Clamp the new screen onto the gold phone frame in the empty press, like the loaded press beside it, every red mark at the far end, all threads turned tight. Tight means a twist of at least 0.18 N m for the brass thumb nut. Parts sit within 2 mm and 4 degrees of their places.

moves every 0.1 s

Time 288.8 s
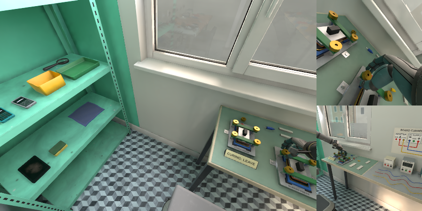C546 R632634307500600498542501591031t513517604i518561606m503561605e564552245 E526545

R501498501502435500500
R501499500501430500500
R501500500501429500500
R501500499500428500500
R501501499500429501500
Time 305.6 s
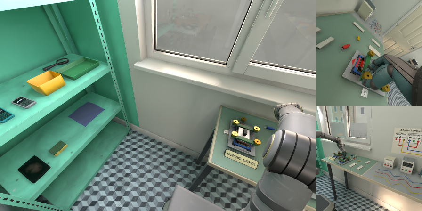C546 R634634307500600500571500429018t509523604i518552605m503555606e559560271 E526545

R499500499500534500500t508528488i499484493m500488494
R499500498500525500500t510528488
Rt512528488i499485494
Rt514528488m501487494
hold
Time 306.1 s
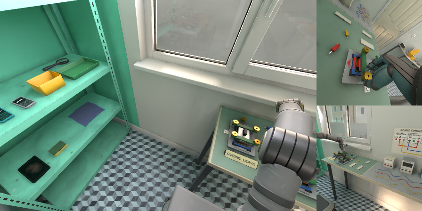C546 R634634307501600500550500413016t505524603i519551604m503555605e562566277 E526545

Rt515528488
hold
R498499498500504501500t509515496i498493497m500493497
R498499498500510501500t499500500i500499500m500499500
R499499498500518501500t500499500i500501500m500501500
R499500499500525501500t500498500i500501500m500501500
R500500500500530500500t501498500i500501500m500502500
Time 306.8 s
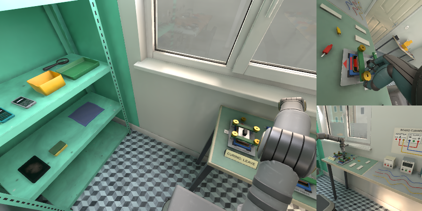C546 R633634307500600500531500405021t504522603i520554605m503557605e565569279 E526545

R500500500500532500500t501498500i500502500m500503500
R500500499500528500500t504495501i499505500m500505500
Rt505496501i499507500m500503500
R500500500t506497501i498506500
Ri498502500
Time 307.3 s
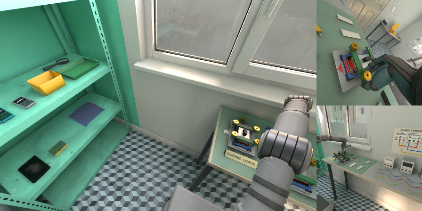C546 R633634307500600500503500400031t510518604i519562605m503561606e571576282 E526545

Rt503500500i499500500
hold
R500497500t501498500i500502500m500503500
R500486502500496500500t501496500i500504500m500504500
R498474506500489500500i500503500
R496472514500474500500
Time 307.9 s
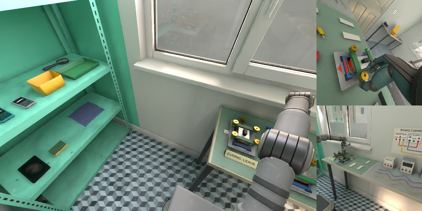C546 R633629308500600500509500400037t513514604i518564605m503565606e570575282 E526545

R492478522500460500500t500499500
R490488528500449500500
R489494530499445500500
R490498530500443500500
R490499531500443500500
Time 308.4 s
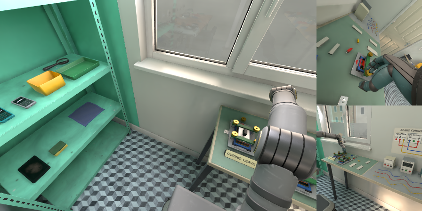C546 R630625320500600500573500432038t513514604i518564605m503565606e560565277 E526545

R490499530500443499500
R489499531500444499500
R489500530500444500500
R489500531501444500500
R489500531501443500500
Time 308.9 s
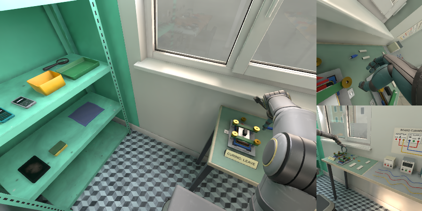C546 R625625332500600499600500506038t513514604i518564605m503565606e555557268 E526545

R490499531501443500500
R490499530501443500500
R491499530501444500500
R490499528501444500500
R490500527500444500500
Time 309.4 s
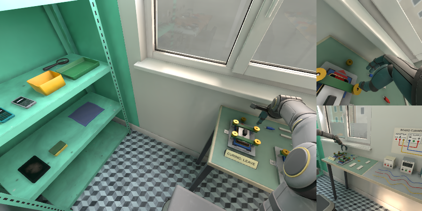C546 R620625345500600499564501577038t513514604i518564605m503565606e561556262 E526545

R488501524501444500500
R487504522501444501500e548522496
R488517520502448502500
R492530520501455502500
R498535519501470502500
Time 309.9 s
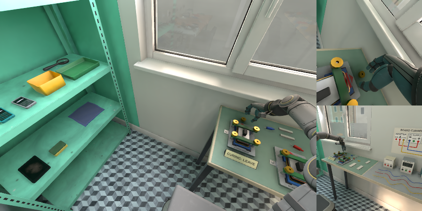C546 R615631354501600499496501600038t513514604i518564605m503565606e579565262 E526545

R503530519501484501500
R504518513
R503509507
hold
hold
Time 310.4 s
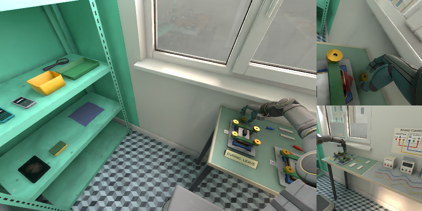C546 R617638358500600500487500599038t513514604i518564605m503565606e585573266 E526545

hold
R503507505500499500500
R506514510500498500500
R506519510
R504519507
R502513503
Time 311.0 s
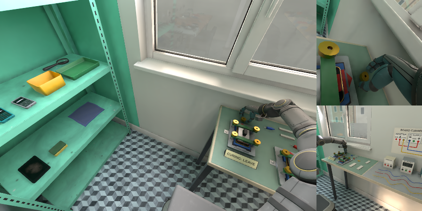C546 R618643361500600500486500599038t513514604i518564605m503565606e587578269 E526545

hold
hold
hold
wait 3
R499499499
hold
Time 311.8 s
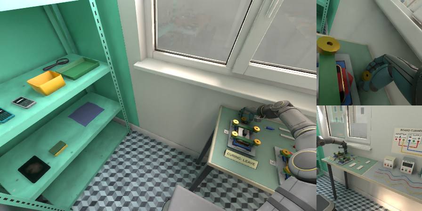C546 R618645361500600500486500599038t513514604i518564605m503565606e587579270 E526545

hold
hold
Rt500503500i500498500m500497500
Rt500505500i500496500m500494500
Rt500505500i500495500
Rt500504500i500496500m500494500
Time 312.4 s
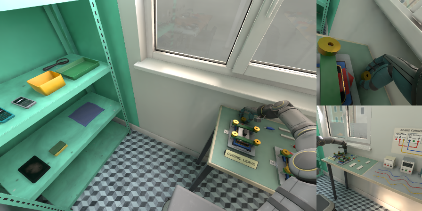C546 R618644361500600500486500599029t513518604i518560605m503560606e587579270 E526545

Rt500504500i500496500m500494500
Rt500504500i500496500m500494500
Rt500504500i500496500m500494500
Rt500504500i500496500
Rt500499500i500496500m500500499
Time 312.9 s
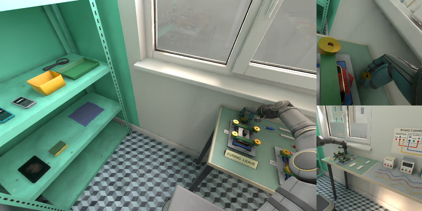C546 R618644361500600500486500599021t513521605i518555605m503554606e587579270 E526545

Ri500495500
Rt500506499i500498500m501496499
Rt501512498i500497499m501494499
R500499499t501510498i500499499m500496499
R497492495t501510498i500497499m500496499
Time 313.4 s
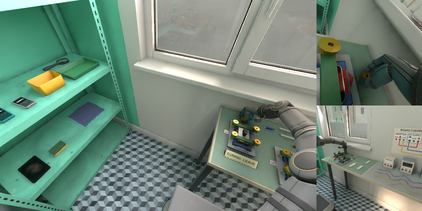C546 R618644361500600500486500599019t513522605i518554605m503553606e587579270 E526545

R494482489i499496498m500495498
R491465483t500509498
R493452478500499500500
R505450474500494500500i500496499
R520457468500488500500
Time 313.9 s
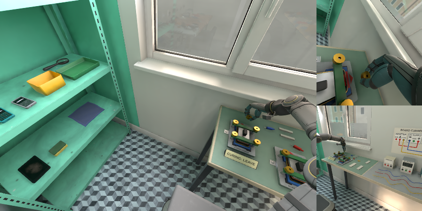C546 R617629353500600500483500598019t514522605i518554605m503553606e584570263 E526545

R530473456500483500500t500511497i500495499
R532486445500481500500t500512497i500494499m501494498
R529495436500481501500i500493498
R526499432499481500500
R524500430499481500500m500493497
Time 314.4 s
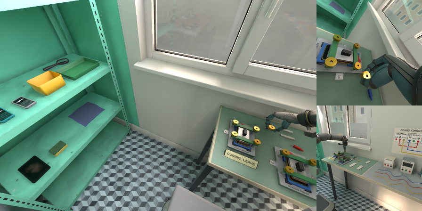C546 R628624330500600500458500591019t514522605i518554605m504553606e588569252 E526545

R524501429499481500500i499494498
R524500430500481501500
R524500430500481501500
R524500430499481500500
R523501430499481500500
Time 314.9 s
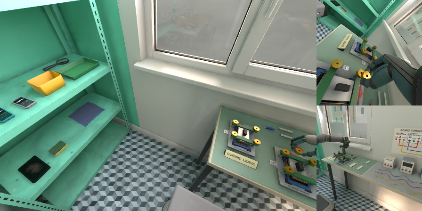C546 R637624301500600501435500576018t514522605i518554605m503553606e591570241 E526545

R523502431499481500500
R522506435499483500500
R517512450499487500500
R511518468499491500500
R505515485
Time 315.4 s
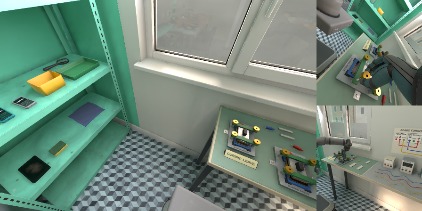C546 R644628279500600500421500562018t514522605i518554605m503553606e595575234 E526545

R502509494t499509498i500497499m501495498
hold
hold
Rm500494498
hold
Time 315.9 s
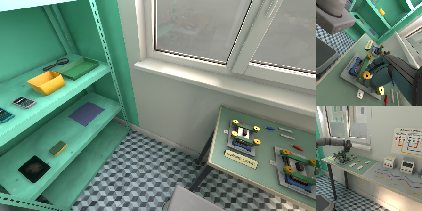C546 R645629278500600500421500561019t513522605i518554605m504553606e596576234 E526545

hold
hold
R500500501
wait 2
R500502501
R500503501
R500504501
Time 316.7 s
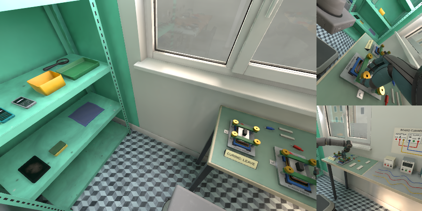C546 R645630278500600500421500561019t513522605i518554605m503553606e596576234 E526545

R501504501
R501504501
R500504501
R500503500
hold
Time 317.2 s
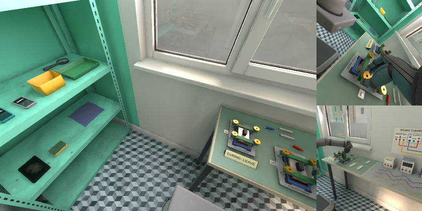C546 R645632279500600500421500561019t513522605i518554605m503553606e596576234 E526545

hold
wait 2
R500501501
R499502501m500493497
R499503501
R499503501500501500500
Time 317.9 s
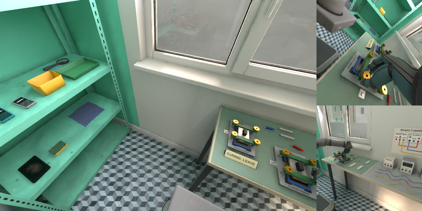C546 R645633279500600500421500561019t513522605i518554605m503552605e596576234 E526545

R500502501500508500500t499510497
R500501501500517500500
R500501501500531500500t499513496i500496499
R500500502500544500500i499495499
R501500502500557500500t500514496
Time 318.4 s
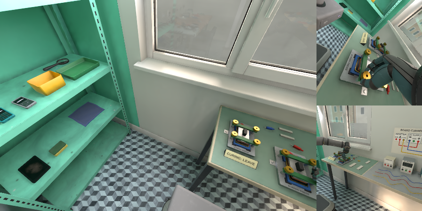C546 R645633279500600500441500581018t513521604i518553605m503552605e592571230 E526545

R501500502500567500500t500515496i499495499m501494497
R501501501501573500500
R501501501501575500500
R501501500500575500500
R501501500500574500500
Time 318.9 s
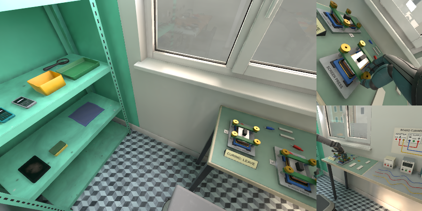C546 R645633279500600500537500593019t512521604i518553605m503552605e571554231 E526545

R501501500500564500500
R501501500500553499500
R501501500500544499500
R501501501500540500500
R501501501500539500500t502513497i500493498m501492497e490499518
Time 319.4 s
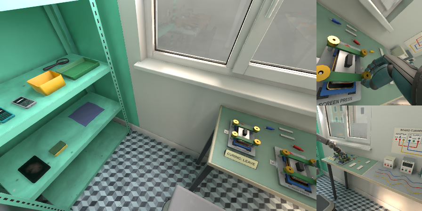C546 R645633279500600500592500539018t512523604i518554605m503553605e558549240 E526545

R501501500500540500500
R501501500499541500500e497502522
R501501500498547500500
R501501500498557500500
R501501500498567500500
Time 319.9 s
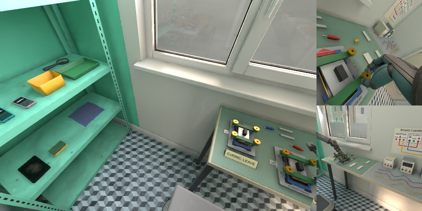C546 R645633279499600502597502478018t512523604i518554605m504553605e558550249 E526545

R501501500497574499500
R500501500497576500500
R500501500498576500500
R499501500498576501500
R499501500499576501500
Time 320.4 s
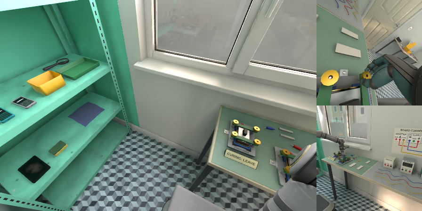C546 R646633278501600502527501404018t513522605i518553605m504553605e570561266 E526545

R499501501498562501500
R499501501498539501500t503514496
hold
hold
hold
